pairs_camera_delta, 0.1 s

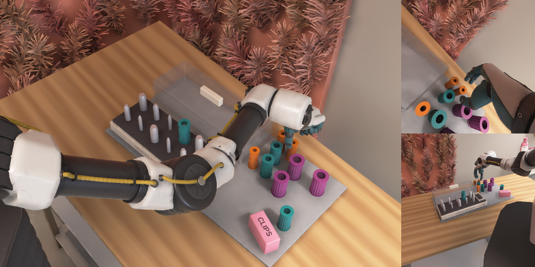R 229 8 1273, -1 66 75, 56 -62 55, 40, tips 15 20 124, 24 75 125, 6 75 125, -10 40 66, -22 39 60. Base. Camera 1875, 1 -66 -75

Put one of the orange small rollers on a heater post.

position x=+0 y=+3 z=+3 grip=-2 thumb thumb_x=+0 thumb_y=+2 thumb_z=+0 index index_x=+0 index_y=-2 index_z=+0 middle middle_x=+0 middle_y=-2 middle_z=+0 ring ring_x=+0 ring_y=+0 ring_z=+0 little little_x=+0 little_y=+0 little_z=+0 | base forward=+0 left=+0 turn_left=+0.0
